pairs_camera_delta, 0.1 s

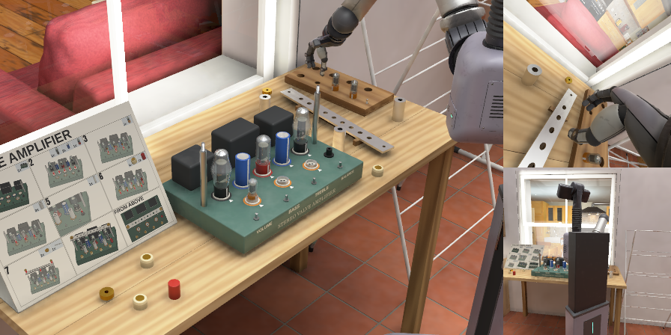R 182 -278 2167, -2 85 53, -46 -48 74, 45, tips 13 11 104, 19 68 105, 6 68 105, -8 34 55. Base. Camera 1080, 2 -84 -54

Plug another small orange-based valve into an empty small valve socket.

position x=+44 y=-17 z=+78 rotation rx=+0.2 ry=+11.6 rz=+6.9 grip=-1 thumb thumb_x=+0 thumb_y=+0 thumb_z=+0 index index_x=+0 index_y=+0 index_z=+0 middle middle_x=+0 middle_y=+0 middle_z=+0 ring ring_x=+0 ring_y=+0 ring_z=+0 | base forward=+0 left=+0 turn_left=+0.0
